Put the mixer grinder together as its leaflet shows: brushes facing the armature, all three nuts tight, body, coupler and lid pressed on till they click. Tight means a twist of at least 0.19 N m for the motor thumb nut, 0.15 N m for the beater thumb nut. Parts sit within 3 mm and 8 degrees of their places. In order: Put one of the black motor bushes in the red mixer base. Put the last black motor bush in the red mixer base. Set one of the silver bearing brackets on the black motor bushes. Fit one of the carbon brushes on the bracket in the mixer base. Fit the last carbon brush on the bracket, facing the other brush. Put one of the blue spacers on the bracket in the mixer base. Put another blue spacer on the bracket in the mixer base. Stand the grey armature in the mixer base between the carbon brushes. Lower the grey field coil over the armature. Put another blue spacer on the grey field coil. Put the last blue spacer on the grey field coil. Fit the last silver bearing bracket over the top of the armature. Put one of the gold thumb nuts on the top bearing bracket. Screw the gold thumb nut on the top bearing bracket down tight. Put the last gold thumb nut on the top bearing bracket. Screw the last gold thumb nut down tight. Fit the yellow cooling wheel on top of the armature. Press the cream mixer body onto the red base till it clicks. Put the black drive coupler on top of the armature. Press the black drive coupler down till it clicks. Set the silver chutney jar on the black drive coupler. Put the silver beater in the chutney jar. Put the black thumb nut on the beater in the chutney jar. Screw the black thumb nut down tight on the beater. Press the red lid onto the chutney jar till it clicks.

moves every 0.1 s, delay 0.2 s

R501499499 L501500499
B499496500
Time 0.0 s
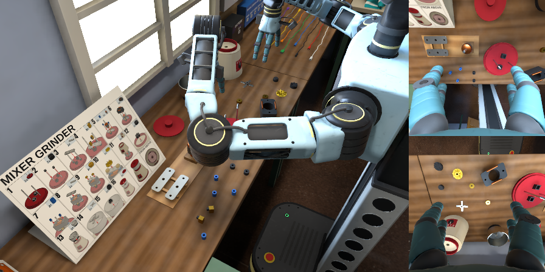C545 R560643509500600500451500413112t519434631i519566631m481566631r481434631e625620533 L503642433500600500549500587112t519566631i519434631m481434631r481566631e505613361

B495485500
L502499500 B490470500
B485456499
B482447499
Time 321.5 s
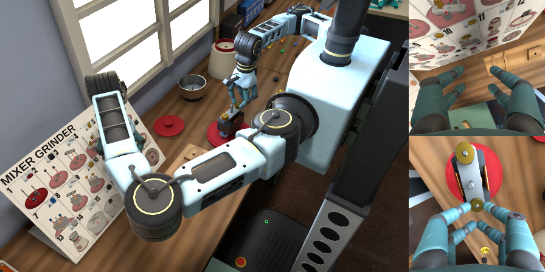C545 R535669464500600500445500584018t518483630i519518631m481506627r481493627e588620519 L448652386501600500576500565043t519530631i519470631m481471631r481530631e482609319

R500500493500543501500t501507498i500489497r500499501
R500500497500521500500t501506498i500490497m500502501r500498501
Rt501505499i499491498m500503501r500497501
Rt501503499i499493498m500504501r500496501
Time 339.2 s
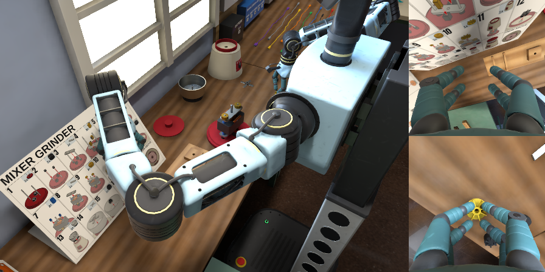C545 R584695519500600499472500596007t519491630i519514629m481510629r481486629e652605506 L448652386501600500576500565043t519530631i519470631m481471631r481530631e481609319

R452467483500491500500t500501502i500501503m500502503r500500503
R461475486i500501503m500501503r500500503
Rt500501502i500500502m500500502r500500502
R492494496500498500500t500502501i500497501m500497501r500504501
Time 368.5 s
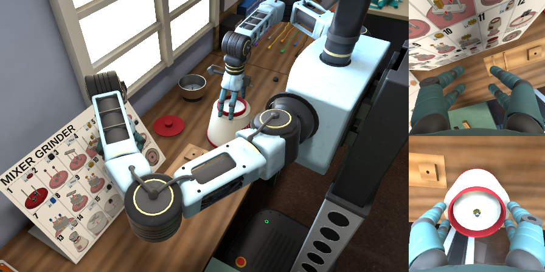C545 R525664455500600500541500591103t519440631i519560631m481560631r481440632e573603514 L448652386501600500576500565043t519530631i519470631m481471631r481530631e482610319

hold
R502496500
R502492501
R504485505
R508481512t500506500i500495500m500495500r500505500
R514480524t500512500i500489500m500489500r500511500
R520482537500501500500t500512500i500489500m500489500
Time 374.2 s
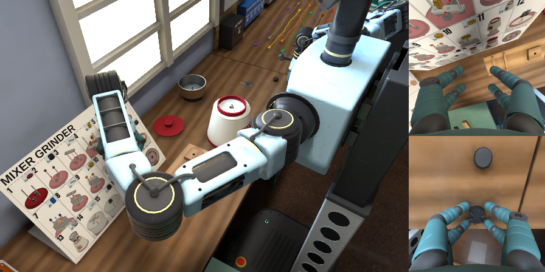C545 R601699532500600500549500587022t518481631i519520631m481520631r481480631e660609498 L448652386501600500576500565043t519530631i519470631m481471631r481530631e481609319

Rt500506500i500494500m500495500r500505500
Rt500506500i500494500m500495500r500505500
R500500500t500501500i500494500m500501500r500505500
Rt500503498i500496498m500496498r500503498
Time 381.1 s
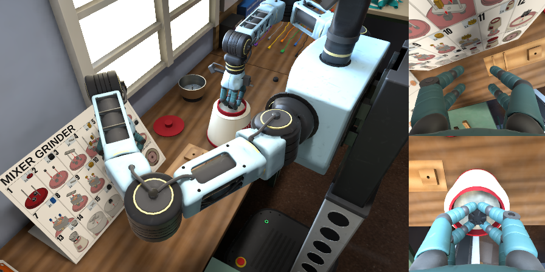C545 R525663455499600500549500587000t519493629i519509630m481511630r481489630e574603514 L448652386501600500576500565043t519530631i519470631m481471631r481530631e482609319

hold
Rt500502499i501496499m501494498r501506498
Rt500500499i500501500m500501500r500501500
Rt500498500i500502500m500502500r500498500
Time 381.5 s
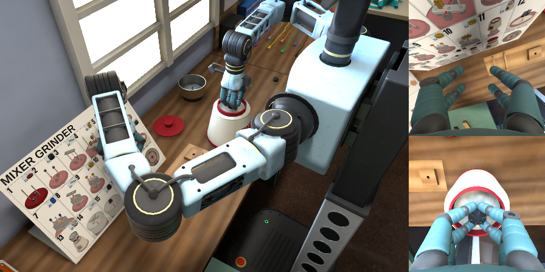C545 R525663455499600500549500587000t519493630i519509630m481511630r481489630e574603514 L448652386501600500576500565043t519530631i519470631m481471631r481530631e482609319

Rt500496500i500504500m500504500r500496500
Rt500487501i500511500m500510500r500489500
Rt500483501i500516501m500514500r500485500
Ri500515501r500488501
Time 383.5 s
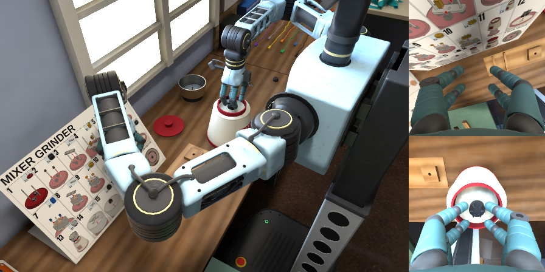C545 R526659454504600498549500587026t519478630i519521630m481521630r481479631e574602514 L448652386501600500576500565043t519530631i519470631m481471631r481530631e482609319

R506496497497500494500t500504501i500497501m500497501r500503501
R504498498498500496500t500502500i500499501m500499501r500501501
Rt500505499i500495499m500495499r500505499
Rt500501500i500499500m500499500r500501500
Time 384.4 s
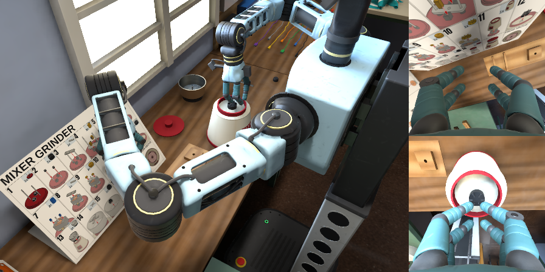C545 R529656453515598491549500587012t518486631i519514631m481514631r481486631e573603513 L448652386501600500576500565043t519530631i519470631m481471631r481530631e482609319

hold
R502501501
R502503501
R502505500
R502507500
R501507500
R501507500
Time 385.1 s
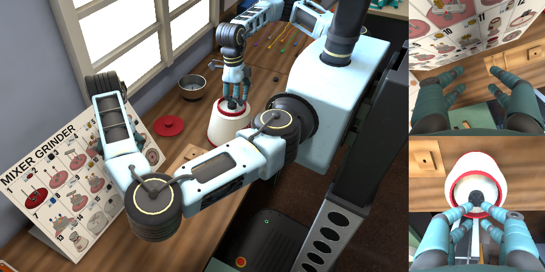C545 R529657453515598491549500587012t518486631i519515631m481515631r481485631e573603513 L448652386501600500576500565043t519530631i519470631m481471631r481530631e482609319

R501507500
R502507500t501499500
R502508501
R501500501500500500500t501498501
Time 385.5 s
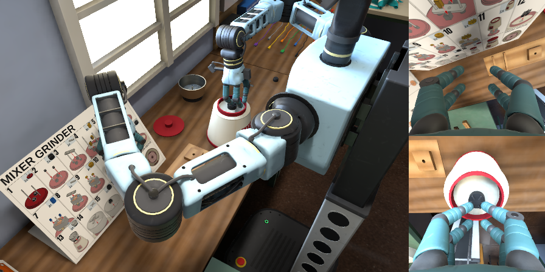C545 R529659452515599491549500587012t518487630i519515631m481515631r481485631e573604513 L448652386501600500576500565043t519530631i519470631m481471631r481530631e482609319

Rt501498502
hold
hold
Rt500498501
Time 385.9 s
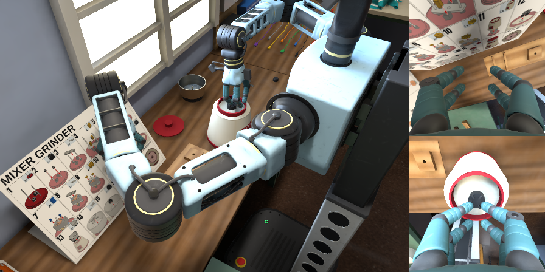C545 R529659453514599492549500587012t519486631i519515631m481515631r481485631e573604514 L448652386501600500576500565043t519530631i519470631m481471631r481530631e481609319

hold
Rt500498501
hold
R502498501
R501496502500501499500
R498493506500503500500
R494490512500507500500t500495500i500504500m500504500r500496500
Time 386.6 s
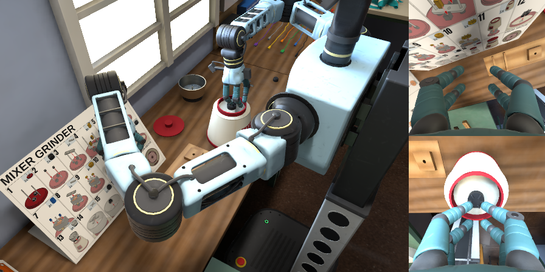C545 R529658453514599491549500587013t519485632i519515631m481515631r481485631e573604514 L448652386501600500576500565043t519530631i519470631m481471631r481530631e482609319

R489491521501512501500t500485499i500516500m500516500r500484500
R484494529502517502500t500474499i500527500m500527500r500473500
R479499537502521502500t500466499i500536500m500536500r500464500
R477503541502523502500t500463499i500539499m500539499r500461499
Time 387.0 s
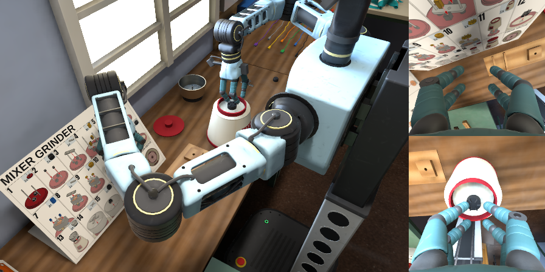C545 R527656457514599491556500583030t519476632i519522631m481522632r481478632e575603514 L448652386501600500576500565043t519530631i519470631m481471631r481530631e482609319

R475506543503525502500i500529499m500529499
R475509544503525503500t500486499
R474512544504526503500
R474514545504526503500
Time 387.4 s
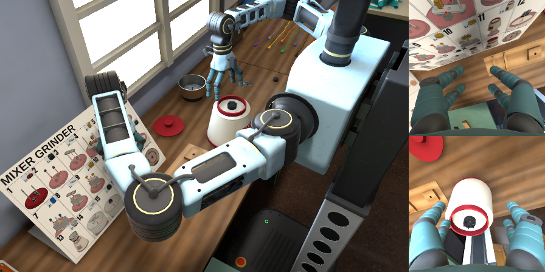C545 R519657469510599490575500566110t519436631i519562631m481562632r481438632e578603516 L448652386501600500576500565043t519530631i519470631m481471631r481530631e482609319

R474515544504526502500
R474516544504526502500
R475517544504526502500
R474518544504526502500
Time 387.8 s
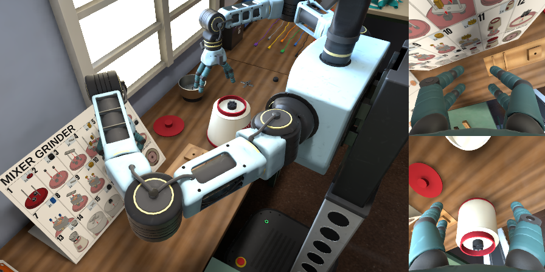C545 R510661483505599491591499542112t519434631i519566631m481566631r481435631e579605517 L448652386501600500576500565043t519530631i519470631m481471631r481530631e482609319

R474519544504525502500e488504494
R474520544504525501500
R474521544505525501500
R474521543505525501500
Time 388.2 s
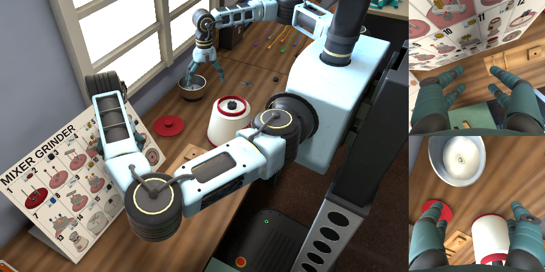C545 R501667497502600494599499515112t519434631i519566631m481566631r481434631e576607515 L448652386501600500576500565043t519530631i519470631m481471631r481530631e482609319

R476521539505524501500
R479519535504521501500
R484515526503516501500
R489510518502511501500
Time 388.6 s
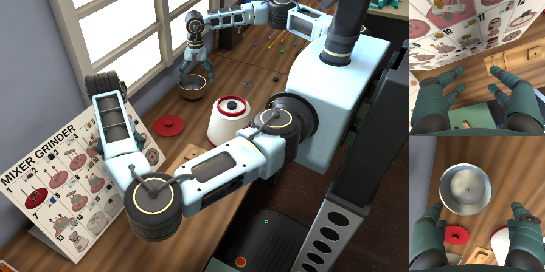C545 R493674511501600497599498488112t519434631i519566631m481566631r481434631e570609512 L448652386501600500576500565043t519530631i519470631m481471631r481530631e482609319

R494506510502506501500
hold
hold
hold
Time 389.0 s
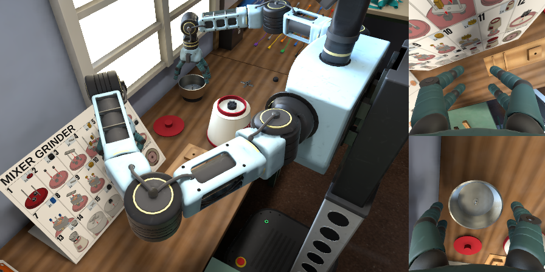C545 R489677517501600499597499476112t519434631i519566631m481566631r481434631e565612508 L448652386501600500576500565043t519530631i519470631m481471631r481530631e482609318

hold
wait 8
R501502500
R501505500
R502511500
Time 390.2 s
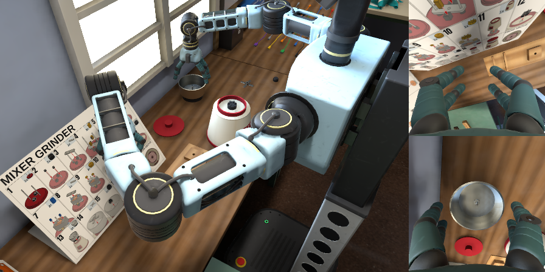C545 R489677517500600500597500476112t519434631i519566631m481566631r481434631e565612508 L448652386501600500576500565043t519530631i519470631m481471631r481530631e482609319

R502515500
R502518500
R502518499
R502514500
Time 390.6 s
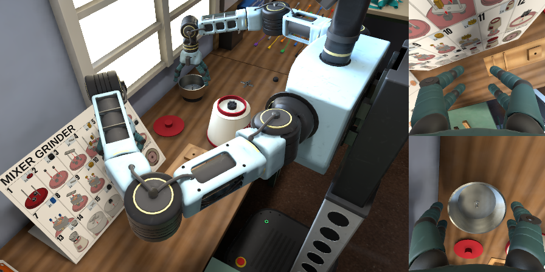C545 R489681517500600500597500476112t519434631i519566631m481566631r481434631e564613508 L448652386501600500576500565043t519530631i519470631m481471631r481530631e482609319

R501509500
hold
hold
hold
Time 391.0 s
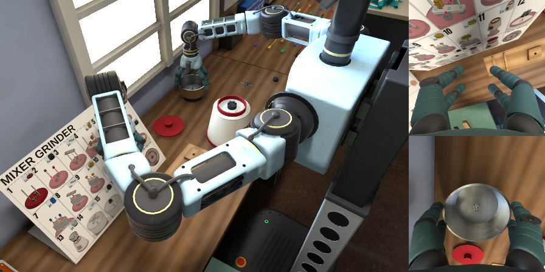C545 R489685517500600500597500476112t519434631i519566631m481566631r481434631e564615507 L448652386501600500576500565043t519530631i519470631m481471631r481530631e482609319

Rt500505500i500494500m500495500r500505500
hold
Rt500505500i500497500m500495500r500505500
Rt500501501i500498501m500499501r500502501
Rt500507503i500487504m500489504r500512504
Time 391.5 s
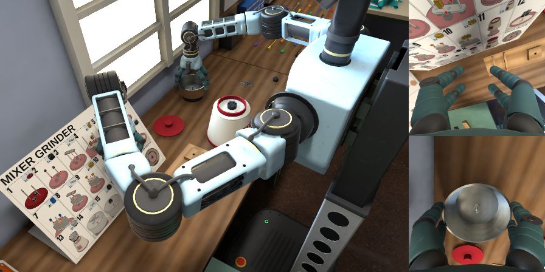C545 R489686517500600500597500476110t519438631i519564631m481564631r481437631e564616507 L448652386501600500576500565043t519530631i519470631m481471631r481530631e482609319

Rt500514503i500475505m500477505r500523505
Rt500519503i500468504m500469504r500531504
hold
hold
R502498500
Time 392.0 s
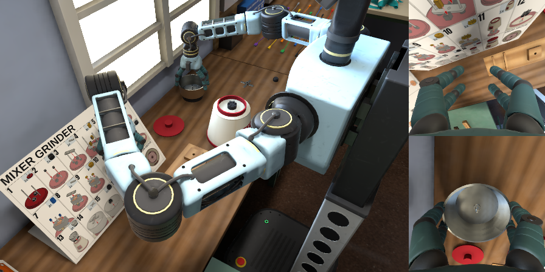C545 R489686517500600500597500476105t519441632i519562631m481561632r481439632e564616507 L448652386501600500576500565043t519530631i519470631m481471631r481530631e482609319

R502495499
R503488498
R505479495
R509469488
R513461480
R518456470
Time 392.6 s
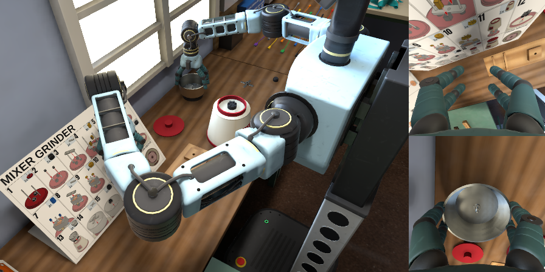C545 R489683517500600500597500476105t519441632i519562631m481561632r481439632e565614508 L448652386501600500576500565043t519530631i519470631m481471631r481530631e482609318

R523453462
R526452456
R528452454
R529452453
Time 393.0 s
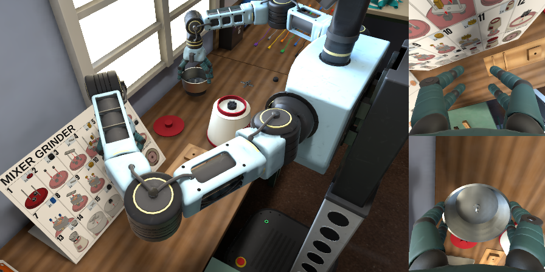C545 R494671509500600500597500476105t519441632i519562631m481561632r481439632e570608512 L448652386501600500576500565043t519530631i519470631m481471631r481530631e482609318

R530453452
R530454451499501499500
R530458449e507479500
R531464447e504480498
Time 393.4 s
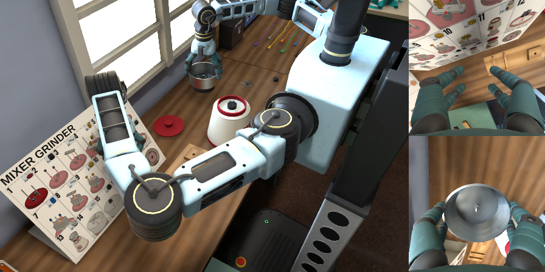C545 R502656494499600501597501476105t519441632i519562631m481561632r481439632e576601515 L448652386501600500576499565043t519530631i519470631m481471631r481530631e482609319

R533471445
R535480443
R535487442
R532494446
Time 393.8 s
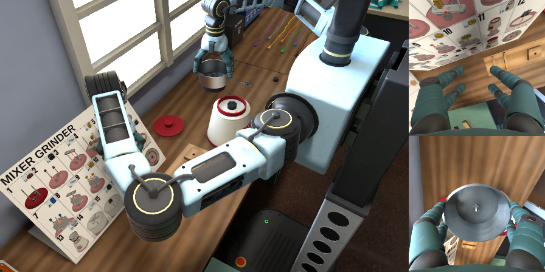C545 R511644478499600500597501475105t519441632i519562631m481561632r481439632e578595515 L448652386501600500576500565043t519530631i519470631m481471631r481530631e482609319

R528498453
R521501466
R515501477
R509501487
